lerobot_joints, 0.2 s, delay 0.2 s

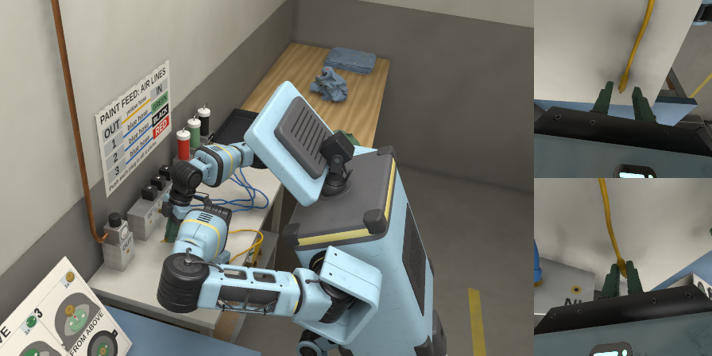R joints 117 12 -81 80 85 -79 19, 573 42 60, 14 29 -95, -76 65 8, 13. L joints 134 30 -107 121 93 -94 166, 419 163 32, 6 32 -95, -98 20 0, 34. Torso joints 378. Base. Camera 58 1021 1059, 19 -80 -57, -95 -29 8
{"right_j1.pos": 116.6, "right_j2.pos": 11.5, "right_j3.pos": -81.4, "right_j4.pos": 80.0, "right_j5.pos": 84.6, "right_j6.pos": -78.7, "right_j7.pos": 19.5, "right_grip.pos": 12, "left_j1.pos": 134.4, "left_j2.pos": 30.2, "left_j3.pos": -106.7, "left_j4.pos": 120.5, "left_j5.pos": 92.9, "left_j6.pos": -94.2, "left_j7.pos": 166.4, "left_grip.pos": 31, "t1.pos": 378.2, "forward.pos": 0.0, "left.pos": 0.0, "turn_left.pos": 0.0}

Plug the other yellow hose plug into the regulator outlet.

{"right_j1.pos": 116.5, "right_j2.pos": 11.5, "right_j3.pos": -81.4, "right_j4.pos": 80.0, "right_j5.pos": 84.6, "right_j6.pos": -78.7, "right_j7.pos": 19.4, "right_grip.pos": 0, "left_j1.pos": 132.3, "left_j2.pos": 29.6, "left_j3.pos": -107.9, "left_j4.pos": 120.4, "left_j5.pos": 90.2, "left_j6.pos": -92.9, "left_j7.pos": 166.4, "left_grip.pos": 31, "t1.pos": 378.3, "forward.pos": 0.0, "left.pos": 0.0, "turn_left.pos": 0.0}
